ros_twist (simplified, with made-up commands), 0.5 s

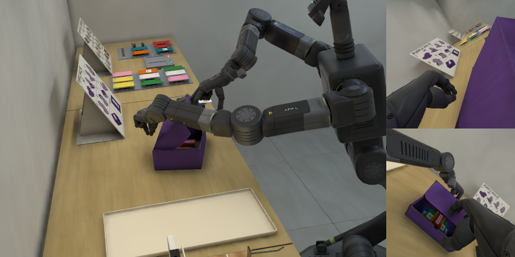R 523 -18 967, 19 2 -98, 97 14 20, 61, tips 15 9 124, 24 85 125, 6 84 125, -10 40 66, -21 39 59. L 735 -17 894, 14 -32 -94, -57 75 -34, 0, tips 15 -43 124, 24 -53 125, 6 -51 125, -10 -41 60, -21 -40 54. Base. Camera 381 1759 1643, 10 -92 -38, -99 -8 -8

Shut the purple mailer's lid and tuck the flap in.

right_twist: {linear: {x: 0.000, y: 0.001, z: 0.000}, angular: {x: 0.00, y: 0.00, z: 0.00}}
right_gripper: {position: 0.061}
right_thumb: {thumb_x: 0.000, thumb_y: 0.000, thumb_z: 0.000}
right_index: {index_x: 0.000, index_y: 0.000, index_z: 0.002}
right_middle: {middle_x: 0.000, middle_y: 0.002, middle_z: 0.001}
right_ring: {ring_x: 0.000, ring_y: 0.000, ring_z: 0.000}
right_little: {little_x: 0.000, little_y: 0.000, little_z: 0.000}
left_twist: {linear: {x: -0.019, y: -0.002, z: -0.028}, angular: {x: 0.00, y: 0.00, z: 0.00}}
left_gripper: {position: 0.000}
left_thumb: {thumb_x: 0.000, thumb_y: 0.000, thumb_z: 0.000}
left_index: {index_x: 0.000, index_y: 0.000, index_z: 0.000}
left_middle: {middle_x: 0.000, middle_y: 0.000, middle_z: 0.000}
left_ring: {ring_x: 0.000, ring_y: 0.000, ring_z: 0.000}
left_little: {little_x: 0.000, little_y: 0.000, little_z: 0.000}
cmd_vel: {linear: {x: 0.000, y: 0.000}, angular: {z: 0.000}}
